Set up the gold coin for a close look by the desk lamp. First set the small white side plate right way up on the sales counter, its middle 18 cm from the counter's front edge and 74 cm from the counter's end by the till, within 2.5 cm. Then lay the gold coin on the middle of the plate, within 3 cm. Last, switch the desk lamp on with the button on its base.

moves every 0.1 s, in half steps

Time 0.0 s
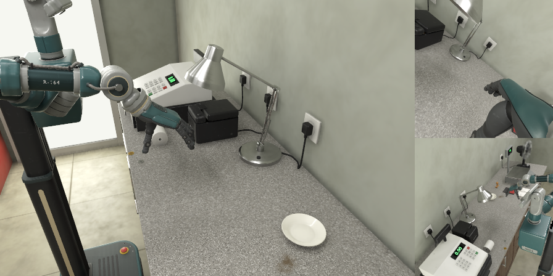C530 R471607426500600500595500532096t515488623i521606624m504606625r487607622l472604602e374543388

R498500502
Rt500499499i500502499
Rt500492497i500509496m500505498r500503499
Rt498485492i500517490m500514492r500510495l499505497
Rt499480487i500522485m500518487r500513491l499511492
Rt499484487i500517487m500517486r500519485l498517485
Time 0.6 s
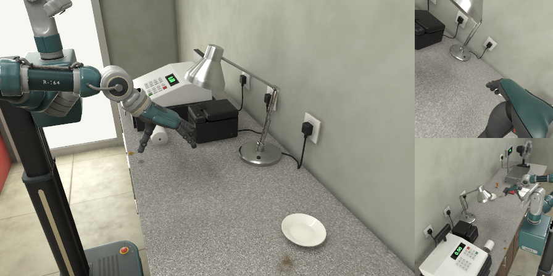C530 R471607426499600500595500532096t514473616i521621617m504619618r487615617l471610599e374543388

Ri500511490m500511490l499513488
Rt501496495i500504495m500506495r500509493
Rr500504497l499505495
Rl499503496
R518510496
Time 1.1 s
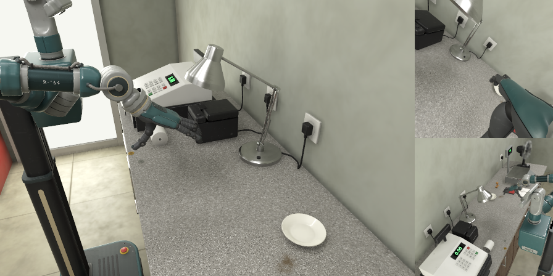C530 R471607426499600500595500532096t515464606i521630607m504630608r487631605l470623586e374543388

R544526485
R568540474
R583544469500498498500
R587546468
R588544470
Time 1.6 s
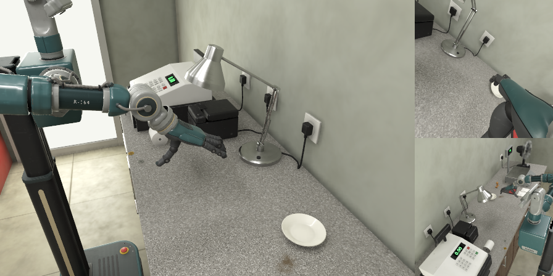C530 R489618419500600500594500533096t515464606i521630607m504630608r487631604l470623586e391551382

R588544472
R591542474500502498500
R591540474
R591538475499504496500
R593538477499506496500
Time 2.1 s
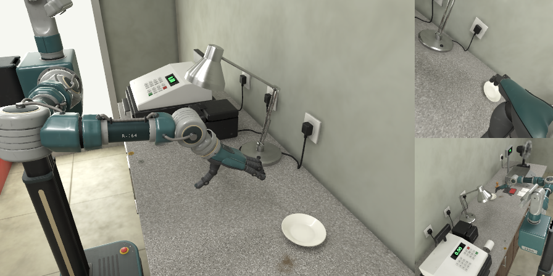C530 R514629411500600501595500531096t515464606i521630607m504630608r487631604l470623586e412572380

R593538477499506496500
R592538481500508498500
R593538485500512498500
R594538489500516498500
R595536493499518496500
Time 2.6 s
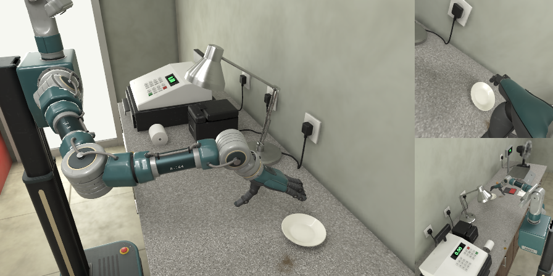C530 R540641405501600501598499522096t515464606i521630607m504630608r487631604l470623586e435601392

R593536497499522496500
R590536502497526496500
R577532507497526496500
R559524508497524496500
R536512505498518498500
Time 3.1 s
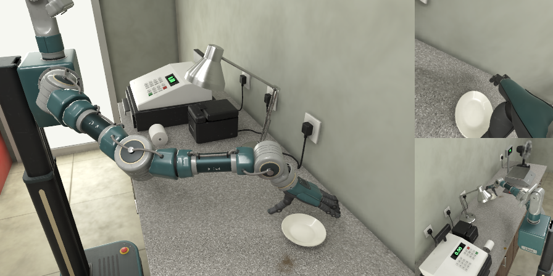C530 R563651405502600501600497501096t515464606i521630607m504630608r487631604l470623586e455606413

R513500504
hold
hold
hold
R496496501500500498500
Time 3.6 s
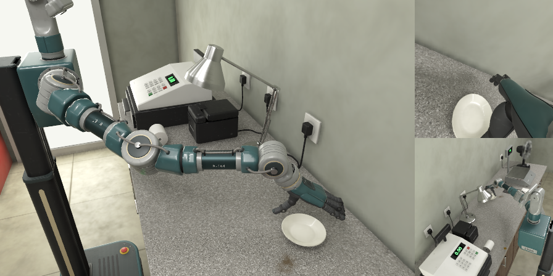C530 R565651405503600500600497497096t515464606i521630607m504630608r487631604l470623586e457605416

R496500503
R498514502
R501530504
R501540506
R499542506500500498500t500503503i500496503m500497503r500496503l502496504
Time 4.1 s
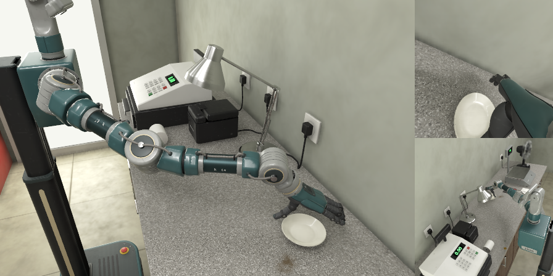C530 R566657406503600500600497497096t515464606i521630607m504630608r487631604l470623586e459607419

R497536505t500505505i500495505m500495505r500495505
R495530503i500495504r500495504
R494522501t500503504i500496504m500495504r500495504
R495516503t500503502i500497502
Rt500501500i500499500m500499500r500495504l500501500
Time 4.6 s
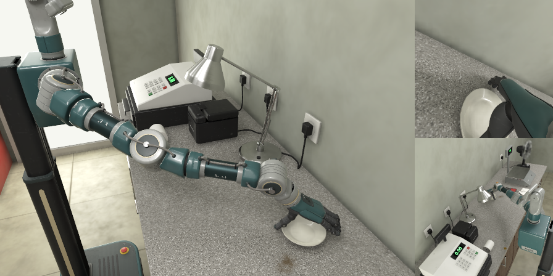C530 R567665406504600500600496497096t515467611i521623613m504623614r487624611l472616593e461608423

Rt500504502i500498501r500496503l500500501
Rm500500499
Rt500505504i500498502m500499501r500498502l500498501
Rt499505503i500498501
Rt499504502m500499501r500499501
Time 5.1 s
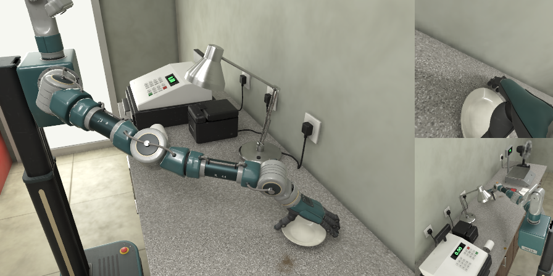C530 R567666406504600500600496497096t516470613i521620615m504623614r488619614l473613596e461608424

Rt499505503i500497502m500497502r500497502l499500500
R493498504t500504502i500497502m500496502r500496502l499500500
Ri500497502m500497502
Rt500504502i500497502m500497502r500497502l499500500
Rt500504502
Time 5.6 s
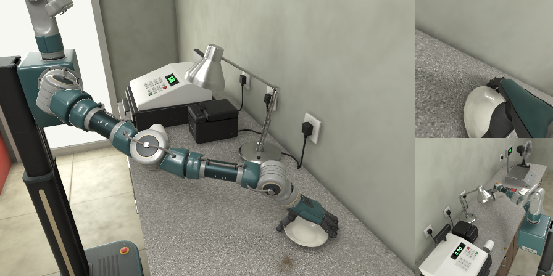C530 R567666406504600500600496497096t515476616i521616617m504619617r488615617l472610598e460608423

Rt500505502i500497502m500497502r500498502l500499500
Rt500506503i500496502m500497502r500498501
Rt500506503i500495502m500496502r500497501l500499500
Rt500507503i500495502m500496502r500497501
Rt500507503i500496502m500497502r500498501l499501499
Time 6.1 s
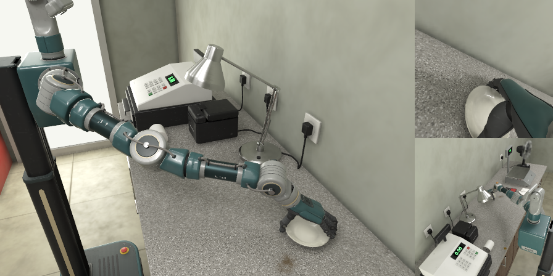C530 R567666406504600500600496497096t515484620i521611620m504613620r488611619l473605602e460608423

Rt500507503i500495503m500497502r500498502l499501499
Rt500508503i500493503m500497502r500498501l499501500
Rt500511503i500491504m500495502r500497501l499500500
Rt500513503i500489504m500495502r500495501
Rt499514503i499488505m500495502l500499501
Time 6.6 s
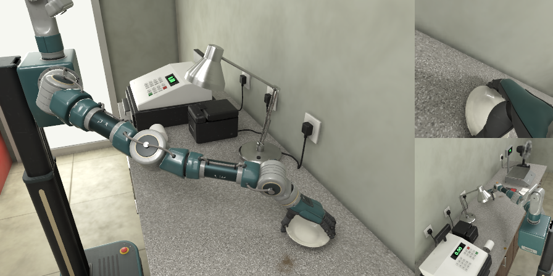C530 R567666406504600500600496497096t516487622i521611621m504609623r487610620l472604602e460608423

Ri499486504r501496501
R494498501
R492492502
R491484504
R484476513500496500500
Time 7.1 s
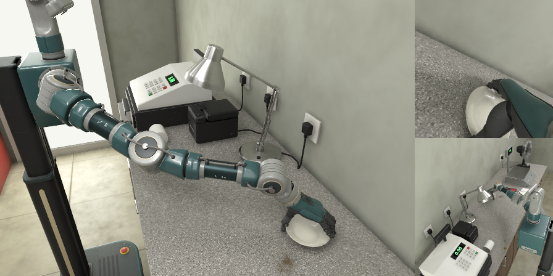C530 R567664406504600500600496497096t516487622i521609622m504608624r487610620l472602603e459609422

R475476526500488500500
R461482540500482498500t497513502i499489503e464516452
R450490553500476500500e455516448
R436494566500468500500e453516448
R427496574502464500500e451512451
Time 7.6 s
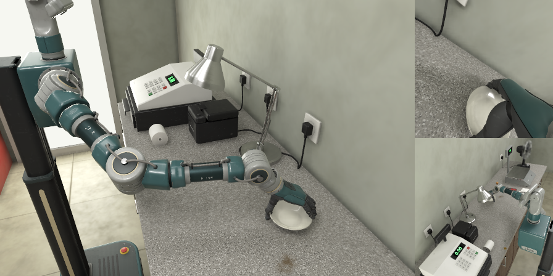C530 R554662420504600500598496520096t515488622i521609622m504608624r487610620l472602603e448613408

R422494577502462500500e452504455
R420496577500462500500t497512502i499489504r502495502l500499500e457498460
R419496575500464500500e462492463
R417496574500464502500
R414496570502464502500r502493502l499503499
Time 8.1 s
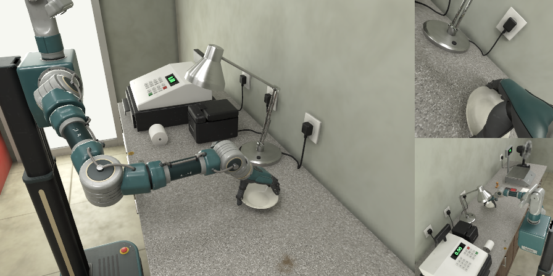C530 R532662440503600501586496551096t515488622i521610622m504608624r488611620l473599605e435612396

R414496570502464500500
R414496568500464500500
R412496567500466500500
R412496567500468502500
R411496565500466502500
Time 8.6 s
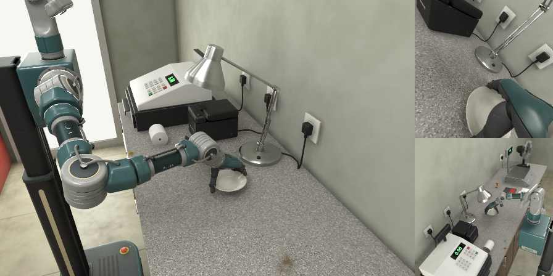C530 R509661458502600502565497576096t515488622i521610622m504608624r488610620l472603603e428607389

R409498563500466500500
R408498561502468500500
R408498561502470500500t497511502i499489503
R408498559500470500500
R415500554498472500500
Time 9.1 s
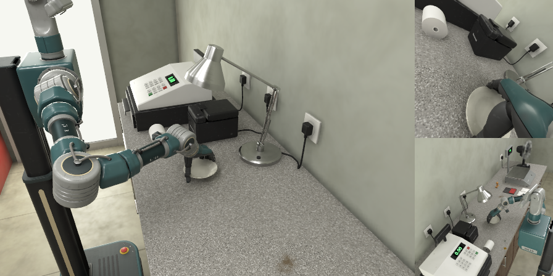C530 R484661474502600503540496591096t515488622i521609622m504608624r488610620l472603603e425603387

R424502546500474502500
R437506539500480502500
R447510531500484500500
R460516522500488500500
R473518516500492500500t498508501i499493502m500497500r501495502
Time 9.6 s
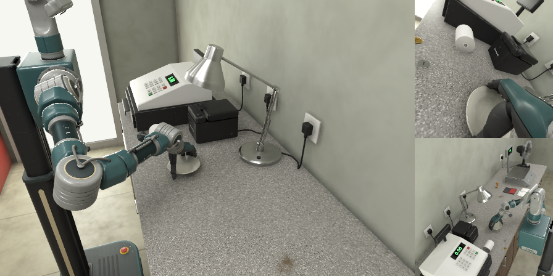C530 R470665482501600503525497597096t515488622i521609622m504608624r488610620l472603603e425606387

R486510509t499502501i500498501m500499500r500499501
Rt500499500i500501500m500501500r500501500l500501500
Rt500498499i500501499m500501499r500501499l500502499
Rt500499499i500501499m500502499r500502498l500502498
Rt500498498i500502498m500503498r500502498l500504497
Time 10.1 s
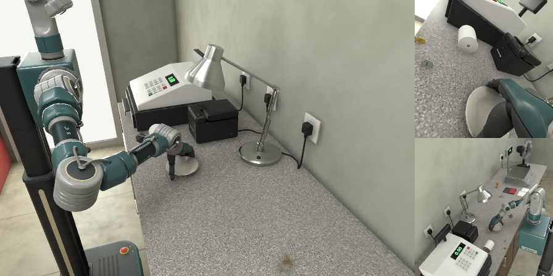C530 R469665483501600503524497597096t515485620i521612621m504610623r488613619l472604602e425607388

Rt500495498i500506496m500508495r500507495l500509493
Rt501489494i500510493m500512492r500508494l499515489
Rt500490495i500508495r500508494
Rt498493496m500505497
Rt500497497l499504496
hold
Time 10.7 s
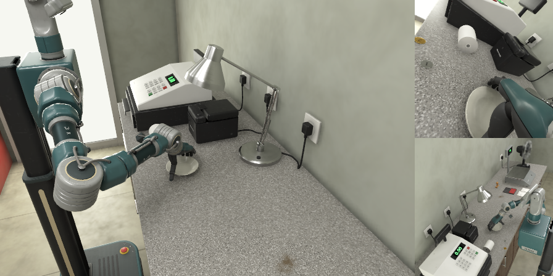C530 R469665483501600503524497597096t514473614i521622614m504623615r487623611l472617593e425607388

R496496503t501499499
R496482503
R496466503
R498452502
R496448503
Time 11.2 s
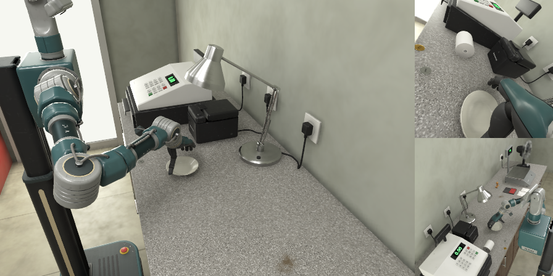C530 R469657483501600503524497597096t515471613i521622614m504623615r487623611l472617592e425604387

R496466503
hold
R498498500
hold
hold
Rt500502502i499498502m500491502r500498501
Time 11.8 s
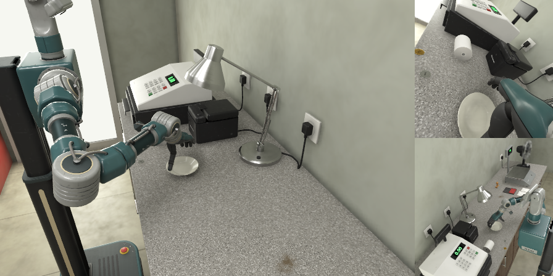C530 R469655483501600503524497597096t515471613i521622614m504623615r487623611l472617592e425603387

Rt503506505i497493506m500459501r499478505l500492506
Rt500512508i495487508m501432481r501434493l503460514
Rt500513507i495486507m502437461r502425466l506430495
Rt501510505r503447454l507435461
Rt500506502r502482467l505466456
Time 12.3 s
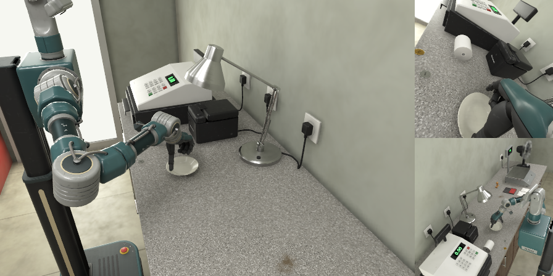C530 R469655483501600503524497597076t516485622i515607623m506546583r489543583l478545588e425603387

Rm500498493
Rm500499495
Rt499500500r500500498l501500498
Rr500500498l501500498
Rr500500498
Rr500500498l500500499
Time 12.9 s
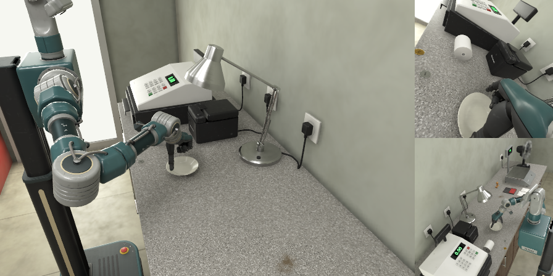C530 R469655483501600503524497597072t515488623i515606623m506543575r490540568l479538561e425603387

Rr500500498
Rl500501499
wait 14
R482498514500494500500t500510501i500489502
R466498525500488502500t500515501i500484501
R454500534500484502500t500515499i500484496
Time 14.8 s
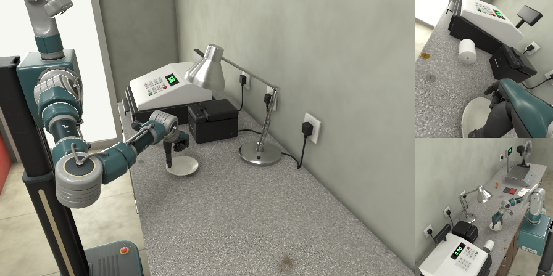C530 R465655486500600503519497598053t515500624i515592625m506543575r490540567l479539560e426604388

R448502537498482502500t500512493i500487489
R445504540499480504500t501513485i501488484
R443506540499478504500t500510485i501490488
R443508540498476502500t501509490i502491494
R443510540498476502500t500504495i500497498
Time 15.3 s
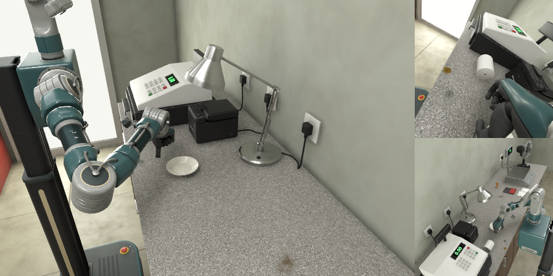C530 R450656496496600502499498600026t516517608i517574608m506543575r490540567l479539560e430614394

R442510538499478504500t500503498i500497499
R442512538499478504500t500502500i500499500
R442514538498478502500t500502499i500496499m500500499r500501498l500500499
R442514536498480502500t500501500i500499500r500500499l499500500
R442514534498482502500t500501500i500498500l500499500
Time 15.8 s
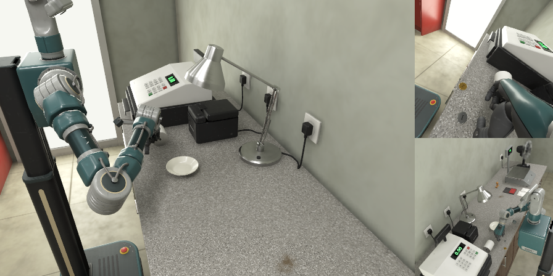C530 R435660506493600500479499598022t516520606i517571607m506543574r490540566l478539559e434626403

R445516530498482502500t501505499i501495499m500500498r500500498l500500499
R448516527498484502500t500501500i500500501m501500500r500501500l501500500
R454514524498488502500i499502500m500500501r500500501
R459512519498492502500t500499501i499504501l500500501
R464512513498496502500i500502500
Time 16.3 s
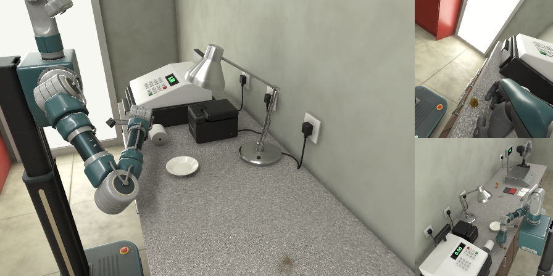C530 R423664512491600497468500595020t516522606i517571608m506543574r490540566l479539559e436635412

R469510510500498502500
R475506507500498502500
R485504505
hold
hold
R498498500
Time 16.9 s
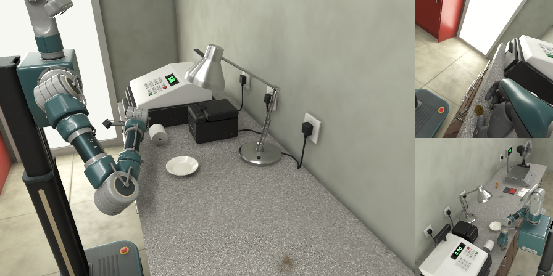C530 R419665513490599497467499594020t517522607i517572608m506543574r490540566l479539560e435637414

R498500500
R496504501
R496508501
R496510501
R494512499498500498500
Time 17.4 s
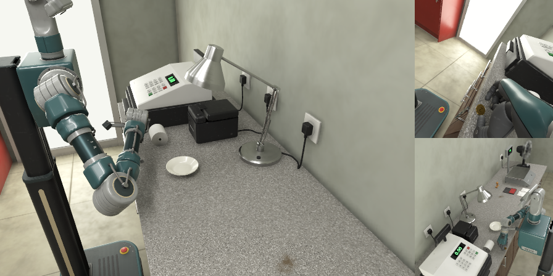C530 R419667513490599497467500594020t517522607i517572608m506543574r490540566l479539560e434637414

R494512499
R496512501
R498512502
R498510500
R496510501
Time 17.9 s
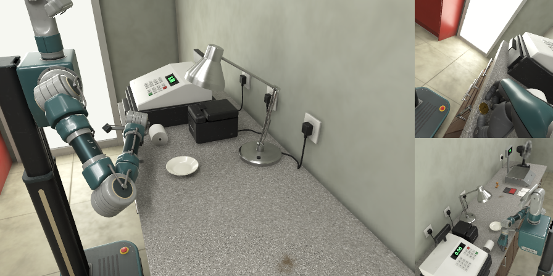C530 R418670513491599496467500594020t517522607i517572608m506543574r490540566l479539560e433638413

R496512501
R498500500
hold
R496500503
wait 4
R498502500t501503500i500498501
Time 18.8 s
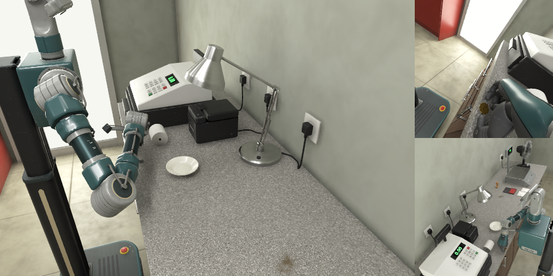C530 R418670513491599496467500594020t517522606i517571607m506543574r490540566l479539560e433638413

Rt501505500i500495501
hold
R498504500i500495500
Ri501495500
Rt500501500i501495500
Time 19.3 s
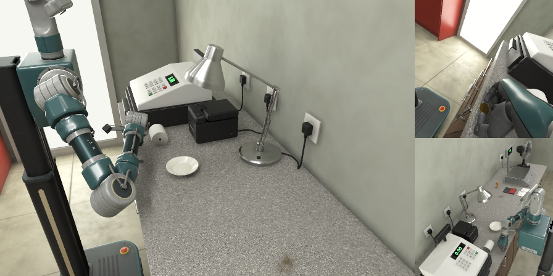C530 R418670513491599497467500594012t517527606i518565608m506543574r490540566l479539560e433638413

Rt500502500i501495500
Rt500503500i500495500
Rt500499500i499500500
Rt500502499i500498499m500500499r500500498l500500499
R498502500t500504498i500497498m500500497r500500497l501500497
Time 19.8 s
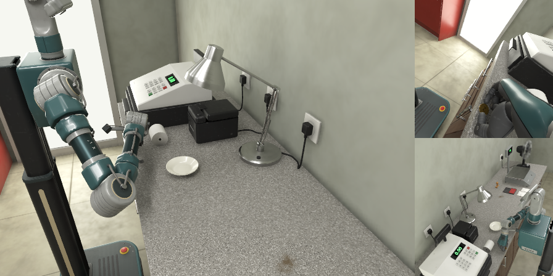C530 R418670513491599496467500594010t517528606i518563607m506543574r490540565l478539559e433638413

R498494500r500500497
R498482502i501496499m500500497r500500497l501501497
R498470502m500500497r500500497
R498466502t500502499i501495498m500500497r500500497l500500498
R498476502m500500497r500500497l500500498
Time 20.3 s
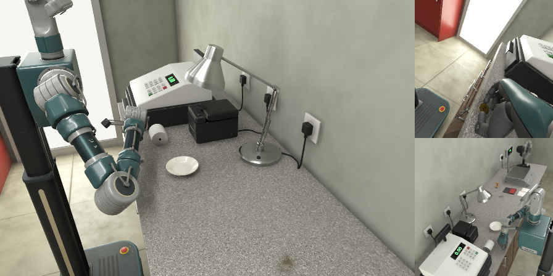C530 R418664513491600496467500594009t518529606i518564608m506543568r490540561l479540555e435637414

hold
Rm501500497r500501498l500501498
hold
hold
Rm500501499r499501499l500501499
R496500503
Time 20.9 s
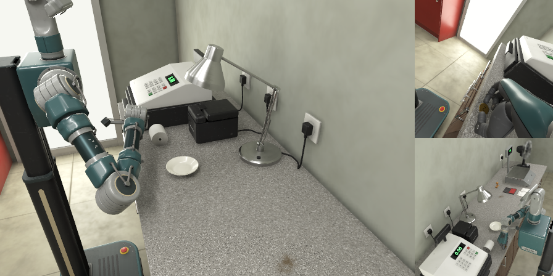C530 R418664513491599496467500594010t518529607i518564608m507544565r490541558l479541552e436637415

R495500503
hold
hold
hold
R527488491
R556478476
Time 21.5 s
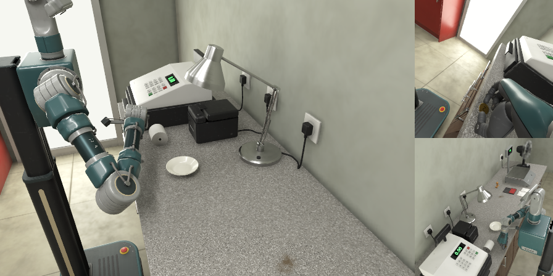C530 R420663512491599496467501594010t518529607i518564608m507544564r490541557l478541552e436636414

R578478464500504500500
R589482454498510500500
R594486448498516500500
R596490448498520500500
R594496448498522498500
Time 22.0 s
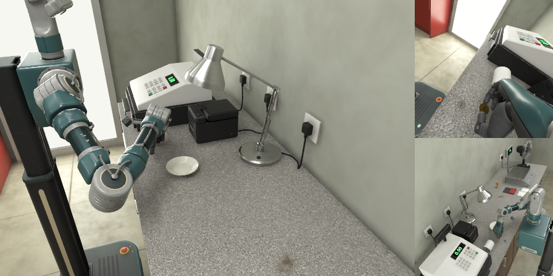C530 R444659499490599496477501597010t518529607i518564608m507544564r490541557l478541552e436622402

R590502449498524498500
R580506453498522500500
R571510457500520500500
R560514463498518498500
R551518469498516498500
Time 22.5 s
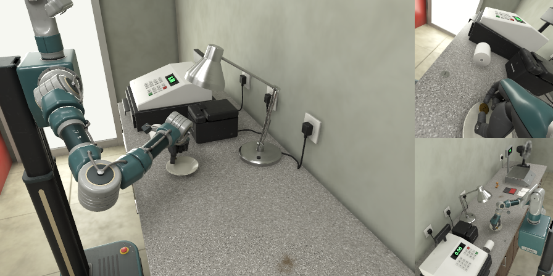C530 R466661487489599497497503600010t518529607i518564608m507544564r490541557l478541552e433615395

R538522478500512498500
R527524484500508498500
R514522491
R504518497498502500500t499502499r500501500
R498510500t500501500i500499500
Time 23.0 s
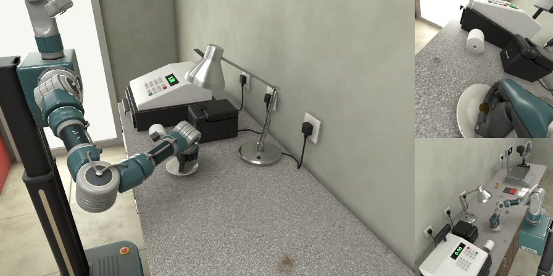C530 R473667483489599497504503600010t518529607i518564608m507544564r490542557l478541552e432616395

Rt500499500i500501500r500499500
Rt500498500i500502500r500499500
Rt500497500i500503500
Rt500497500i500504500m500499504r500500503l500498502
Ri499503500m500500506r500500504l501498503
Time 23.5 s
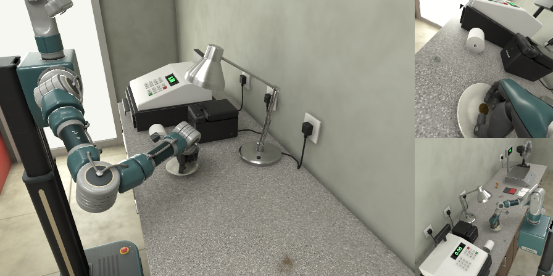C530 R473667483489599497504503600014t518526607i518567608m507544565r490541558l478541552e432616395

Rm500499507l501499505
R498496502i499502500r500500502
R498486502r500500502l500500503
R498472502r500500502
R496454501m499500501r500500502l500500502
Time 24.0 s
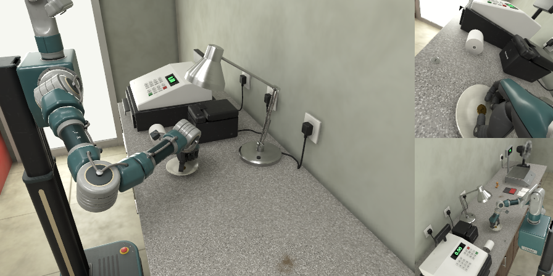C530 R473664483489599497504504600016t518525607i517569608m507543572r490541563l479539558e432615395

R496444501m499500502r500500502
R496460501r500500502
hold
hold
R498500502
hold
